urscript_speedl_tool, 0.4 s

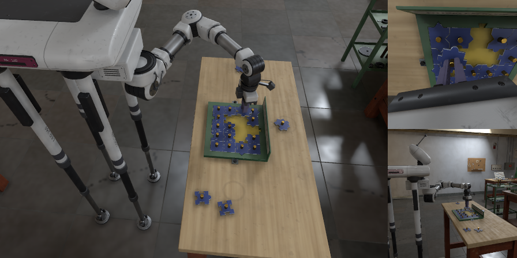R 210 846 787, 0 100 0, 15 0 -99, 11. Base. Camera 916, 0 78 62, 100 0 0

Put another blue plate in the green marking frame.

speedl(in_tool([-0.021, 0.032, 0.059, 0.00, 0.00, -0.36]), a=5)
rq_move(255)
set_base([0.000, 0.000, 0.000])
